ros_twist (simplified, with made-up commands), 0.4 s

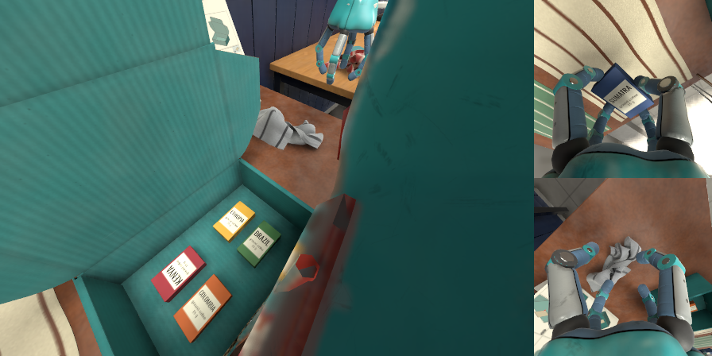R 212 -515 184, 1 0 -100, -2 100 0, 78, tips 0 -49 123, 33 0 123, 0 43 123, -30 0 123. L 301 240 129, -1 0 -100, -15 -99 0, 40, tips 0 29 123, 42 0 123, 0 -25 123, -42 0 123. Base. Head -58 52. Camera 115 -64 351, 33 -52 -79, -85 -53 0

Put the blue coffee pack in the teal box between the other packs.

right_twist: {linear: {x: 0.001, y: 0.000, z: 0.000}, angular: {x: 0.00, y: 0.00, z: 0.00}}
right_gripper: {position: 0.078}
right_thumb: {thumb_x: 0.000, thumb_y: 0.000, thumb_z: 0.000}
right_index: {index_x: 0.000, index_y: 0.000, index_z: 0.000}
right_middle: {middle_x: 0.000, middle_y: 0.000, middle_z: 0.000}
right_ring: {ring_x: 0.000, ring_y: 0.000, ring_z: 0.000}
left_twist: {linear: {x: -0.051, y: -0.190, z: -0.001}, angular: {x: 0.00, y: 0.00, z: 0.00}}
left_gripper: {position: 0.026}
left_thumb: {thumb_x: 0.000, thumb_y: 0.000, thumb_z: 0.000}
left_index: {index_x: 0.000, index_y: 0.003, index_z: 0.000}
left_middle: {middle_x: 0.000, middle_y: 0.000, middle_z: 0.000}
left_ring: {ring_x: 0.000, ring_y: 0.003, ring_z: 0.000}
cmd_vel: {linear: {x: 0.000, y: 0.000}, angular: {z: 0.000}}
head: {pan: 0.00, tilt: 0.00}
